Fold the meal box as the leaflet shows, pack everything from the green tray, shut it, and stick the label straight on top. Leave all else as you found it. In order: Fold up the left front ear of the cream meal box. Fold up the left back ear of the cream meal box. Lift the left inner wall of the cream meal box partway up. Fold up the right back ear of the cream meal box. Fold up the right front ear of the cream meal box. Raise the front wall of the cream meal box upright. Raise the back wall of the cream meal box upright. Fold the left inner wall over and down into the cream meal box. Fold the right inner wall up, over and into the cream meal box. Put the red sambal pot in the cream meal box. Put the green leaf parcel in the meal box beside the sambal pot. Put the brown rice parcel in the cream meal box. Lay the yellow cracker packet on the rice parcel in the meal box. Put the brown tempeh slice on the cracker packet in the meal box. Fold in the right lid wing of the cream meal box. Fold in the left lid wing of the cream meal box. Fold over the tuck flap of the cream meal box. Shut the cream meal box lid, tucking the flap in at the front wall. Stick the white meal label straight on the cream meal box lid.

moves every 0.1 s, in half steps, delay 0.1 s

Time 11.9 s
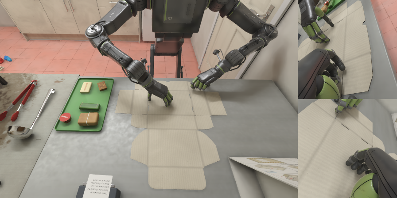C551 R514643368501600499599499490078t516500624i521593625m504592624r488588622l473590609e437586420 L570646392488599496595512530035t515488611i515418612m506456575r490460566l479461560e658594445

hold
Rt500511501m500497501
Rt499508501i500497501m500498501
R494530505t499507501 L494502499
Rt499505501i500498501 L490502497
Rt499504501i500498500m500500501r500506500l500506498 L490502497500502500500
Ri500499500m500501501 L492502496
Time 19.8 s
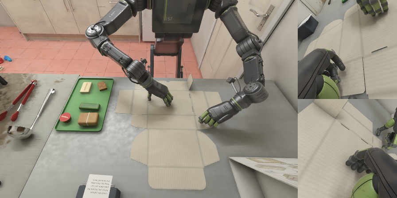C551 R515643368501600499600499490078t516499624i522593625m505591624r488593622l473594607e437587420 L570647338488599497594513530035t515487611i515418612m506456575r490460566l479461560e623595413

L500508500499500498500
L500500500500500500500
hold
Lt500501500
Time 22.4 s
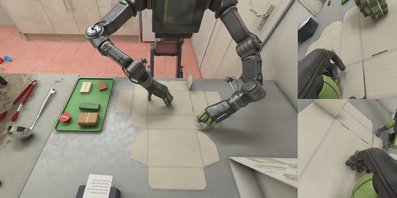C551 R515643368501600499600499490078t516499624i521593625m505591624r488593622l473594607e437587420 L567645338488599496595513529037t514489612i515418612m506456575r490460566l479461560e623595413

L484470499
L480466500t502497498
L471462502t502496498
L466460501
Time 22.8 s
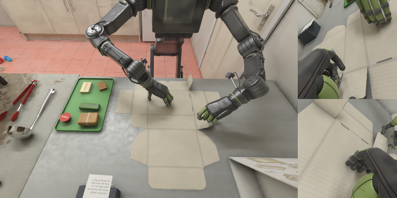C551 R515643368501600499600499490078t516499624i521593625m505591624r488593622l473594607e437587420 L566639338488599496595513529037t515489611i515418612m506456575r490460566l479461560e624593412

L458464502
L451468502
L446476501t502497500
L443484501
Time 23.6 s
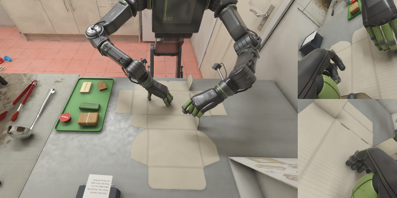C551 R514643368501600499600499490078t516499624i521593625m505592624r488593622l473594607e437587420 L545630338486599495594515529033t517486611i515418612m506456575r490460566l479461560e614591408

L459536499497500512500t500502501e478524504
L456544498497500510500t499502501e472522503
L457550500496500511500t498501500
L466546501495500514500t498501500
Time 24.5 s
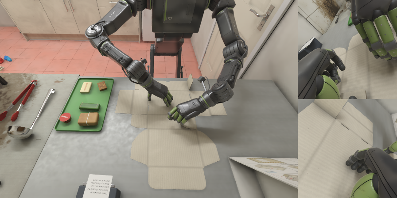C551 R514643368501600499600499490078t516499624i521593625m505592624r488593622l473594607e437587420 L533643338473596491592528528036t515488611i515418612m506456575r490460566l479461560e607599410

L514478499502500493500
L532458498505500486500t500500499
L546454498
L553464500502500496500
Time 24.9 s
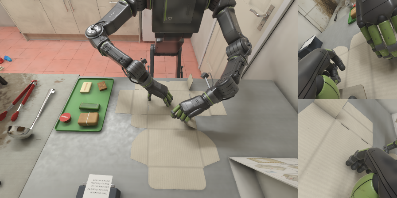C551 R514643368501600499600499490078t516499624i521593625m505592624r488593622l473594607e437587420 L538637338479598493593522529036t515488611i515418612m506456575r490460566l479461560e609596409

L555464503500500497500
L551460511500502497500
L545452526502504496500e552476508
L541446544502508493500
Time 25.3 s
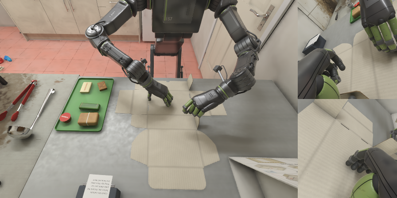C551 R515643368501600499600499490078t516499624i521593625m505591624r488593622l473594607e437586420 L551628341481598494594520528036t515488610i515418612m506456575r490460566l479461560e622592411

L544460564502514493500
L550480578502520493500
L555492581502524496500
L558496582502524496500
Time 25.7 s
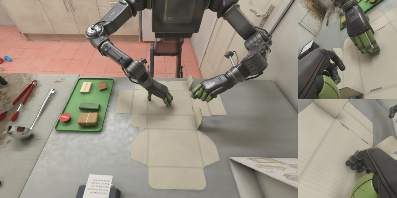C551 R515643368501600499600499490078t516499624i521593625m505591624r488593622l473594607e437586420 L561621357485599496598515515036t515488610i515418612m506456575r490460566l479461560e636590418

L561506577502522496500
L567516565502520496500
L572538535
L575554506502504499500e532506536
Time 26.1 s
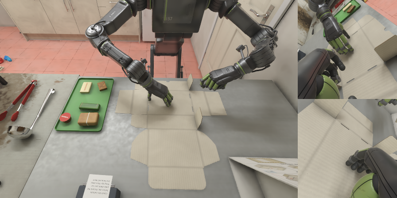C551 R515643368501600499600499490078t516499624i521593625m505591624r488593622l473594607e437587420 L576625370487599498599513503036t515488610i515418612m506456575r490460566l479461560e647591428

L578566493
L571562491
L544538494
hold
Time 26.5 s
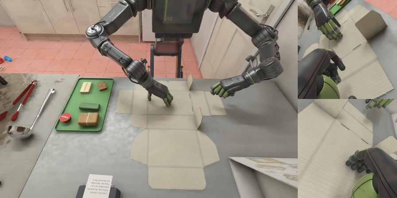C551 R515643368501600499600499490078t516499624i521593625m505591624r488593622l473594607e437587420 L590637369487599499599513502036t515488610i515418612m506456575r490460566l479461560e651593433

L499500498
hold
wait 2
L496498498
hold
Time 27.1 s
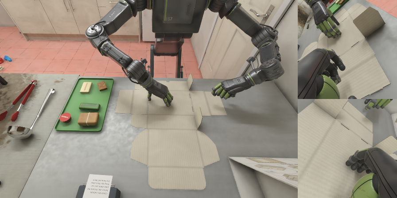C551 R515643368501600499600499490078t516499624i521593625m505591624r488593622l473594607e437587420 L590637369488599499599512502036t515488610i515418612m506456575r490460566l479461560e651593433

hold
hold
L499520496
L498538494
L496542495
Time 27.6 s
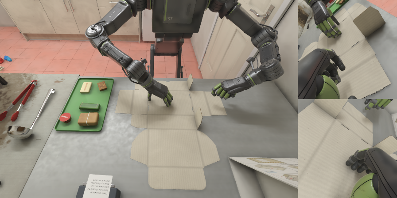C551 R515643368501600499600499490078t516499624i521593625m505591624r488593622l473594607e437587420 L590640368488599499599512502036t515488610i515418612m506456575r490460566l479461560e650595433

L498532497
L497518500
L497506500
hold
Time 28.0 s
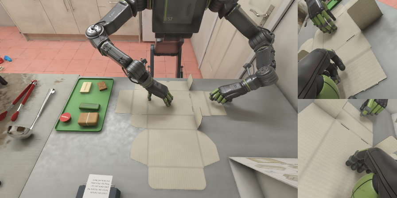C551 R515643368501600499600499490078t516499624i521593625m505591624r488593622l473594607e437587420 L590646368488599499599512502036t515488610i515418612m506456575r490460566l479461560e649597433

hold
L499500498
L499504498
L497508500
L497510500
L499510498
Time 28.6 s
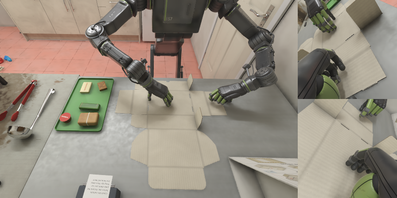C551 R515643368501600499600499490078t516499624i521593625m505591624r488593622l473594607e437587420 L590647368488599499599512502036t515488610i515418612m506456575r490460566l479461560e649597433

L497498500t500500501
L497498500
hold
hold
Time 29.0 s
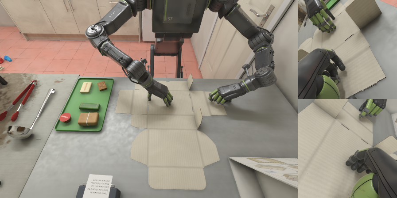C551 R515643368501600499600499490078t516499624i521593625m504591624r488593622l473594607e437587420 L590647368488599499599512502035t515488611i515418612m506456575r490460566l479461560e649597433

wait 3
L494500499
L492500499
L490500497t500500501
L492500499
L492502499
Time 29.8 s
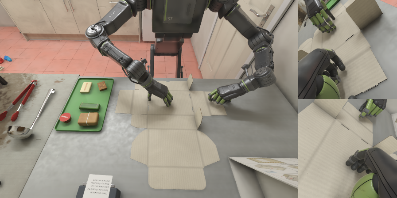C551 R515643368501600499600499490078t516499624i521593625m504591624r488593622l473594607e437587420 L589647368488599499599512502035t515488611i515418612m506456575r490460566l479461560e648598433

L490502500
L499500498
hold
Lt501499500
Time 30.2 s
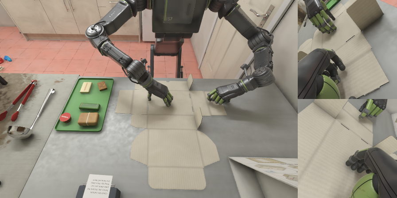C551 R515643368501600499600499490078t516499624i521593625m504591624r488593622l473594607e437587420 L588646368488599499599512502036t515488612i515418612m506456575r490460566l479461560e648598433

hold
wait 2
L496502501503500500500
L493500500t500500499
L493496500
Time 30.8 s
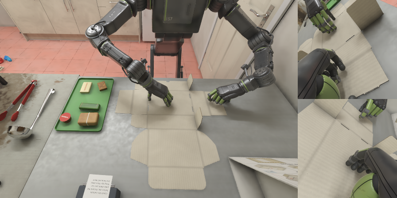C551 R515643368501600499600499490078t516499624i521593625m504591624r488593622l473594607e437587420 L588646368488599500599512503035t515488611i515418612m506456575r490460566l479461560e648598432

L493490500
L492482499
L490476500
L487472500
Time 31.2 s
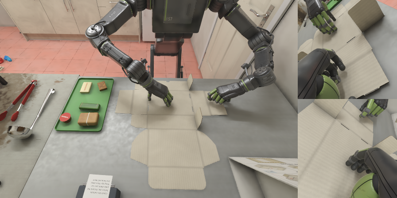C551 R515643368501600499600499490078t516499624i521593625m505591624r488593622l473594607e437587420 L588644368488599500599512503037t515489611i515418612m506456575r490460566l479461560e648597432

L482468499
L476464501t502497499
L470462500
L466464501t501496499
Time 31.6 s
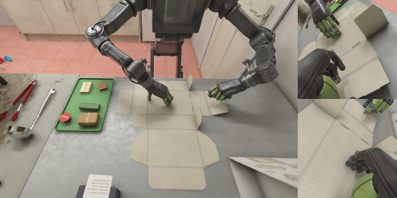C551 R515643368501600499600499490078t516499624i521593625m505591624r488593622l473594607e437587420 L585637368488599500599512503037t515490611i515418612m506456575r490460566l479461560e648595431

L458466502t501495499
L454472502
L456476501
L470488500
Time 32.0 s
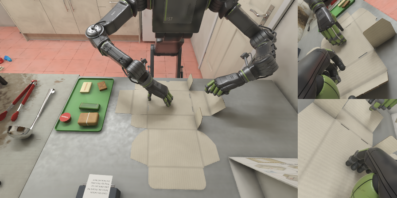C551 R515643368501600499600499490078t516499624i521593625m505591624r488593622l473594607e437587420 L578630368488599500599512503034t515487610i515418612m506456575r490460566l479461560e646593427

hold
hold
Lt501499501
L500502500t501500501
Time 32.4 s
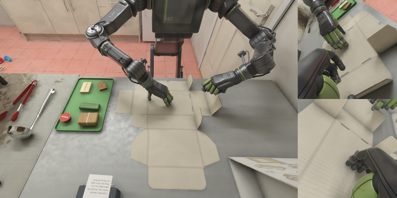C551 R515643368501600499600499490078t516499624i521593625m505591624r488593622l473594607e437587420 L576629368488599500599512502034t515486610i515418612m506456575r490460566l479461560e645593427

L527508499500500510500
L556516497499500518500
L564530499499500521500
L556544497499500521500
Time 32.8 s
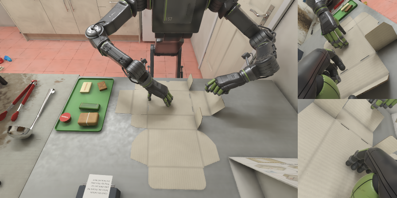C551 R515643368501600499600499490078t516499624i521593625m505591624r488593622l473594607e437587420 L581631368481598500598519502034t516487611i515418612m506456575r490460566l479461560e648595431

L539550498501500524500t500501500e504524522
L523550497499500526500
L503538498499500521500t499501500
L486524498501500514500t499501500
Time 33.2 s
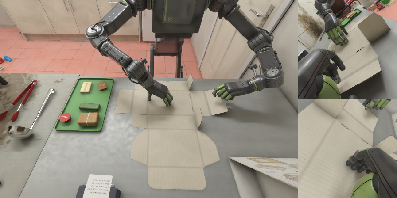C551 R515643368501600499600499490078t516499624i521593625m505591624r488593622l473594607e437587420 L590641368464593500593536502034t516487611i515418612m506456575r490460566l479461560e649600436

L476510498500500507500
L472500499
L470484500
L470468500
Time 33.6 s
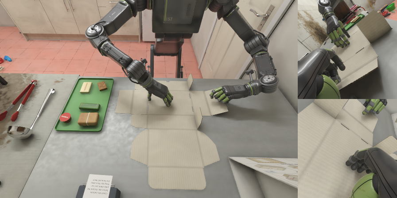C551 R515643368501600499600499490078t516499624i521593625m505591624r488593622l473594607e437587420 L585643368457590500590543502035t515488611i515418612m506456575r490460566l479461560e647604436

L470454500
L469448499
L463444498500500497500
L454444500501500494500e498478481
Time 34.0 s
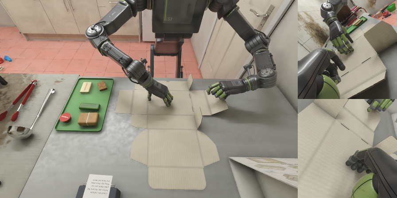C551 R515643368501600499600499490078t516499624i521593625m505591624r488593622l473594607e437587420 L579634368458591499591542502036t515488611i515418612m506456575r490460566l479461560e647601434

L447446500500500493500e495476476
L442448499501500492500e488476471
L434456500501500489500t500499500
L430466501500500487500
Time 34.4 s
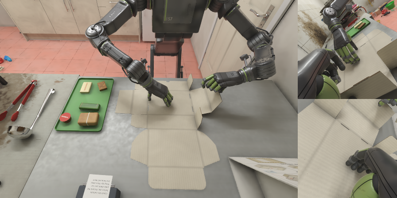C551 R515643368501600499600499490078t516499624i521593625m505591624r488593622l473594607e437587420 L568622368463593500593537503036t515488611i515418612m506456575r490460566l479461560e644596428

L427476500500500487500
L430482501500500490500
L430488501501500492500
L434492500500500493500
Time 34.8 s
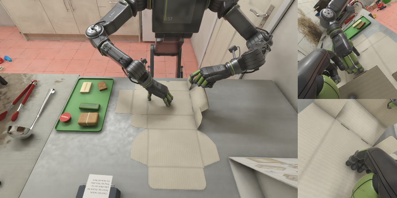C551 R515643368501600499600499490078t516499624i521593625m505591624r488593622l473594607e437587420 L553617368471596500596529502035t515488611i515418612m506456575r490460566l479461560e636593420

L459496499499500496500
hold
hold
hold
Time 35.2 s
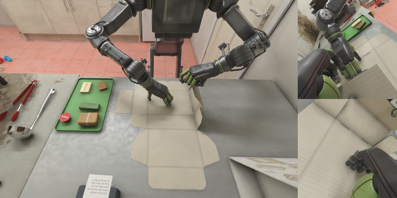C551 R515643368501600499600499490078t516499624i521593625m505591624r488593622l473594607e437587420 L546617369474597500597526502035t515488611i515418612m506456575r490460566l479461560e633593417

hold
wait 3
Lt501500499
hold
Lt501500500
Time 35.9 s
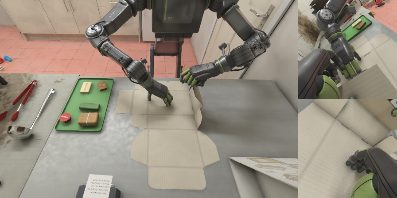C551 R515643368501600499600499490078t516499624i521593625m505591624r488593622l473594607e437587420 L546617369474597500597526502035t515487611i515418612m506456575r490460566l479461560e633593417

hold
L500500500
L514502499
L542504498
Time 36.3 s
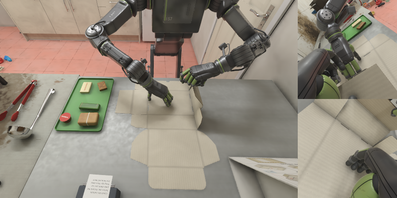C551 R515643368501600499600499490078t516499624i521593625m505591624r488593622l473594607e437587420 L548617369474597500597526502035t516487611i515418612m506456575r490460566l479461560e634593418

L562506498500500497500t499500500
L569510498e538492524
L572512498e538492526
L572518498e535498529
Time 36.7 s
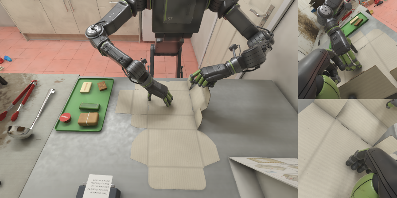C551 R515643368501600499600499490078t516499624i521593625m505591624r488593622l473594607e437587420 L562619368475597500597525502035t515488611i515418612m506456575r490460566l479461560e642592423

R485498497501502502500 L566504497500500493500
R471442485 L556474497501498482500
R452414461500508497500t499500500i500500501m499500500 L522448499502496476500
R435440444498514491500 L468442502502490476500
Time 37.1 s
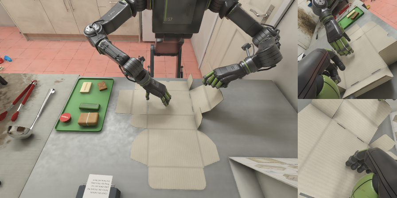C551 R509633363501600500599499488076t515501624i521592625m504592625r488593622l473594607e434583420 L574615367485599500599515504035t515487611i515418612m506456575r490460566l479461560e646587425

R420484435498518491500 L429444499501484479500
R415502429498518491500 L411450495503482480500
R417504425497518490500e508500494 L429464496502486486500
R420506425496518491500 L467482500500492493500
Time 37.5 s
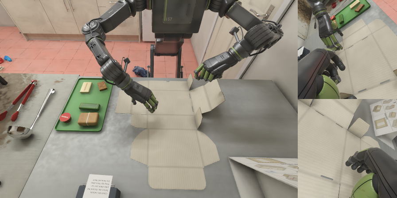C551 R492633348509600498596491474077t515501624i521593626m504593625r488593622l473594607e434583421 L558605366499600501599501515035t515487611i515418612m506456575r490460566l479461560e636580414

R440500445495514494500 L495494504
R475498477499508498500
hold
R502498503498500501500
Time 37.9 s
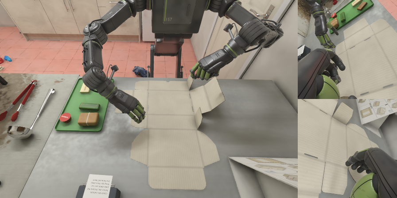C551 R484633340511599497594488468077t515501624i521593626m504593625r488593622l473594607e436583419 L558605366500600500599500516035t515487611i515418612m506456575r490460566l479461560e636579414

hold
hold
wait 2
R504496502 L502498503
L502496503
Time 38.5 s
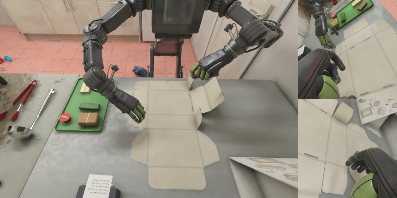C551 R484633340511599496594488468077t515501624i521593626m504593625r488593622l473594607e436583419 L558605366500600500599500516035t515487611i515418612m506456575r490460566l479461560e636579414

hold
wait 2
Lt500501501i500499502
Lt501505507i501494508m500499511
Lt503512511i503485512m499486534
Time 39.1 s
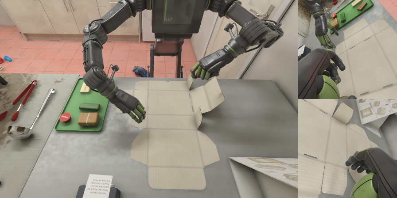C551 R484633340511599496594488468077t515501624i521593626m504593625r488593622l473594607e436583419 L558605366500600500599500516036t515488611i515417613m506456575r490460566l479461560e636579414

Lt501519511i505482510m499463546
Lt498518506i506487505m501443537
Lt501512501i505495501m501457516
Lt499505499i504497499m501474501
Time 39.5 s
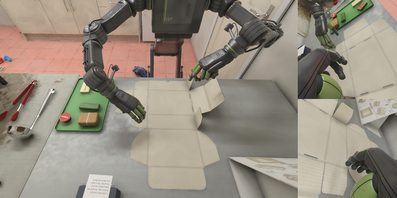C551 R484633340511599496594488468077t515501624i521593626m504593625r488593622l473594607e436583419 L558605366500600500599500516090t515509624i521397625m506411626r490460566l479461560e636579414

Li502497499m500489499
hold
hold
Rm500499500 Lm500499500
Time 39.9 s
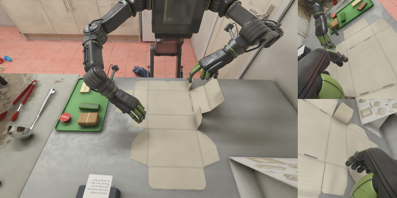C551 R484633340511599496594488468077t515501624i521593626m504593625r488593622l473594607e436583419 L558605366500600500599500516096t515512623i524394624m506394625r490460566l479461560e636579414

Rt500497501i498504500m500487498r500495500l500499500
Rt500493500i496508499m501466485r500472492l502483503
Rt500490499i495511498m502457465r502451470l505456494
Rt501490498i496509498m502467455r502457453l507447468
Rm502485467r503478456l504465453
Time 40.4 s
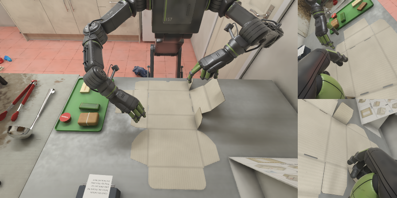C551 R484633340511599496594488468070t515493624i517603625m505552599r488551603l476561607e436583419 L558605366500600500599500516096t515512623i524394624m506394625r490460566l479461560e636579414

Rl502490461
Rt500499500m500499495l499502484
Rr500500497l500501497
Rl500500498
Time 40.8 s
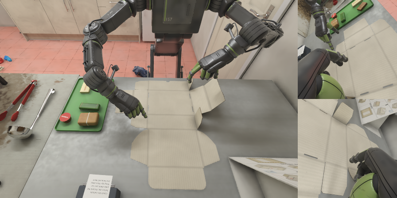C551 R484633340511599496594488468072t515487623i515606624m506544575r490540568l478539562e436583419 L558605366500600500599500516096t515512623i524394624m506394625r490460566l479461560e636579414

hold
Rr500500499
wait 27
R501504502t500509502i500491502 L466514501t500486501i500513501m500510500
R501508502t500512502i500488502 L430530498t500484501i500516501m500512500
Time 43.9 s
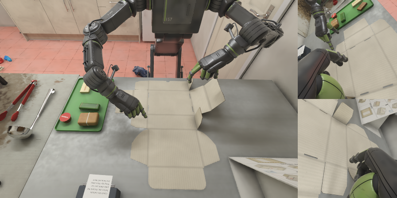C551 R484633340511599496594488468072t515488623i515606624m506544574r490540566l478539560e436583419 L557605366500600500599500517096t515512623i524394624m506394625r490460566l479461560e634580413

R501512502t500512501i500488501 L414540496t500486501i500514501m500512500e444512473
R498512501t500509498i500495499 L418544495t500495500i500505500m500510500
R500512503t500509493 L439558496t500497500i500503500m500505500
R502510503t500510486i500494489 L462576499i500499500m501500500
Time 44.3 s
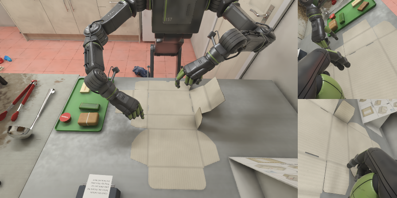C551 R484636340511599496594488468048t515503624i516590626m506544574r490540566l478539560e437585419 L540614365500600501599500516070t515496625i524411626m506410625r490460566l479461560e623584408

R504510502500498500500t500504494i500491486 L482582499t500492500i500502500m500501500l500500499
R504512502t500503493i500497492 L493582500t500499500i500500499m500501500l500501500
R503512500t500502497i500500498 L497572500t500495500i500504500m500504500l500500499
R501510502t497502497i499499498 L500560500t500503500i500501500m500502500l500500501
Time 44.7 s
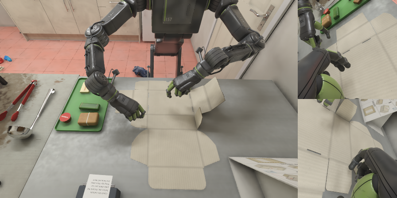C551 R485639340512599496594488469037t516511614i515583615m506544574r490540566l478539560e438586419 L536632365500600501599500516065t515491624i524412625m506411625r490460566l479461559e620592410

R501504502t499501499 L503550500i500500501m500501500
R502500503500500500500t500500499 L504544502i500499500
Ri500500499 L502524503
hold
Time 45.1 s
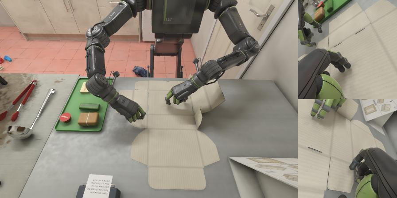C551 R485641340512599496594488469034t515513611i515581612m506544574r490540566l478539560e438587419 L536643365500600501599500516066t515493624i524413626m506413625r490460566l479461560e619597412

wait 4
L503496500
hold
hold
hold
L502500503
L502506503
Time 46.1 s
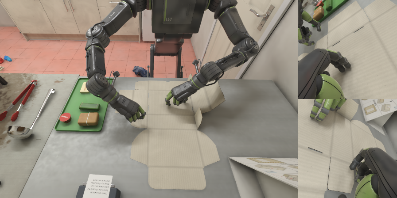C551 R485641340512599496594488469035t515513611i515581612m506544574r490540566l478539560e438587419 L536643364500600500599500516066t515494624i524413625m506413625r490460566l479461560e619597412

L501512502
L501514502
L502520503
L502524503
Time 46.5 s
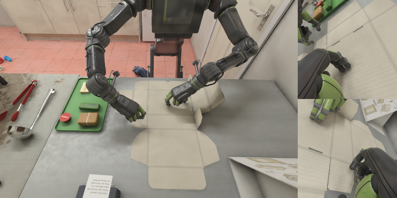C551 R485640340512599496594488469035t515513611i515581612m506544574r490540566l478539560e438587419 L536644364500600500599500516067t515495624i524413625m506414625r490460566l479461560e619597412

L504526502t499499500m500498501
L505528504503500500500t499498500i500499500m500497501
L505530504m500496501
Lt499497500i500498500
